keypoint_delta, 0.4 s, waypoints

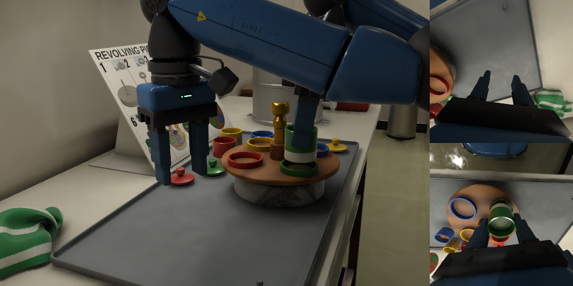R 139 191 640, -14 99 4, -21 1 -98, 53. L -52 201 516, 0 100 0, -83 0 -56, 47. Base. Camera 324, -1 30 95, 100 3 0

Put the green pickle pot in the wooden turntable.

R498500499497500488502499509 L501500500 B500500500
